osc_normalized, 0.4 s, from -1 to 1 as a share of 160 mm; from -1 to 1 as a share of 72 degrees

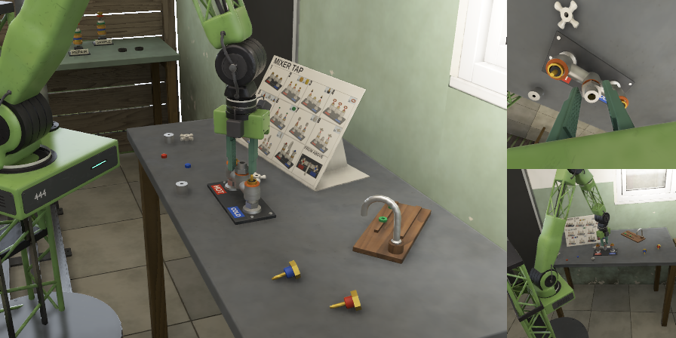R 624 106 74, 1 0 -100, 100 9 1, 37. Base. Camera 1212 -977 616, -42 81 -40, 89 46 0

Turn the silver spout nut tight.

[0.000, 0.000, 0.000, 0.000, 0.000, 0.477, 0.28, 0.000, 0.000, 0.000]
